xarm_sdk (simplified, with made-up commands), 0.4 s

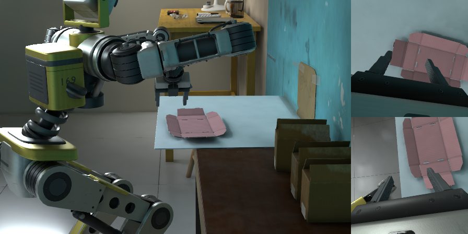R 354 25 139, 29 50 -82, 86 -51 0, 80. L 565 215 138, 40 -23 -89, -51 -86 0, 80. Base. Camera -745 -1535 631, 56 78 -28, 81 -58 -1
right.set_servo_cartesian([354.1, 24.6, 138.6, 179.7, -35.2, 59.7])
right.set_gripper_position(619)
left.set_servo_cartesian([565.1, 214.8, 138.2, -179.9, -27.7, -30.7])
left.set_gripper_position(617)
base.move(0.0, 0.0, 0.0)

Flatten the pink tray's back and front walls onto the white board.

finish()
